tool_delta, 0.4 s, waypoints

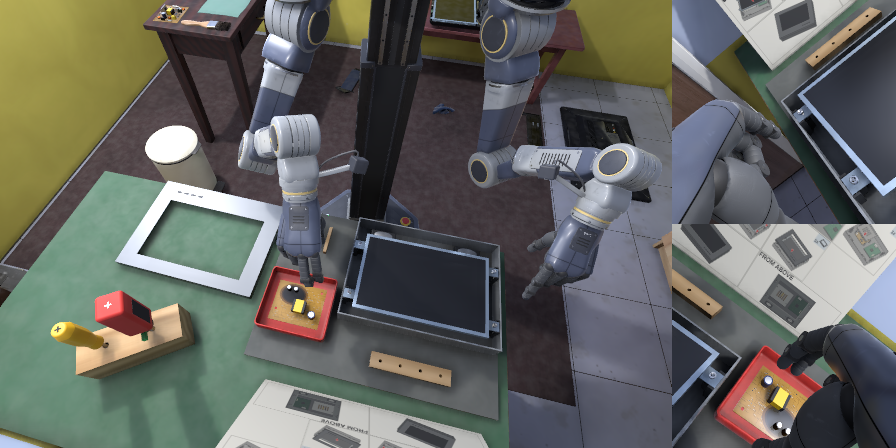R -31 588 278, 14 99 -2, -9 -1 -100, 68, tips 15 6 124, 23 88 125, 6 91 125, -10 40 66, -21 39 59. L 392 616 265, -11 99 3, 38 1 92, 66, tips 15 9 124, 15 -102 125, 6 -44 75, -10 -40 66, -21 -39 60. Base. Camera 1576, 1 86 52, 100 -1 0

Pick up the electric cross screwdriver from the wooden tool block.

R419541450501495482489t500505500i500497500m500494500r499500500l499500500 L449558484498492520506t500504499i500496499m499500500r500500499l501500500 B500500500
